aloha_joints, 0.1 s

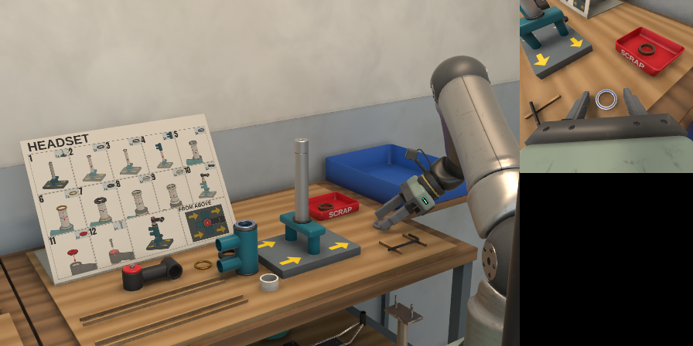R joints 30 58 -19 79 72 77 43, 601 -266 30, 46 64 -61, 82 -58 0, 62. Torso joints 474. Camera -395 664 581, 82 -49 -30, -52 -85 -3
[0.525, 1.019, -0.327, 1.384, 1.249, 1.344, 0.757, 0.57, 0.474]

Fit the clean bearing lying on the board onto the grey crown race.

[0.525, 1.019, -0.328, 1.384, 1.249, 1.344, 0.757, 0.27, 0.474]
